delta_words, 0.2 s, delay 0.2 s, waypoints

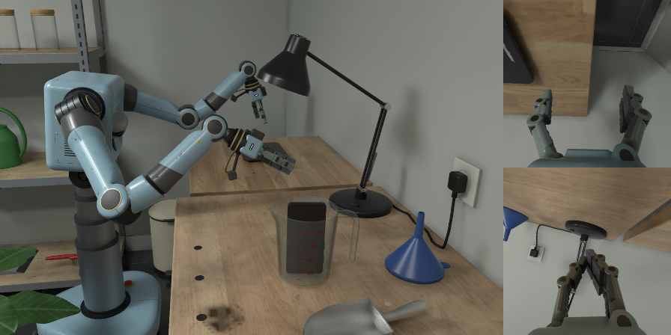R 105 375 1096, 89 45 -6, -8 28 96, 0. L 48 410 1822, 29 96 5, -14 0 99, 104. Camera 1361, 0 33 95, 100 0 0

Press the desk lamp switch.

R right 40 up 2 near 38 tipaway 6 cw 6 tipleft 2 L right 0 tipaway 0
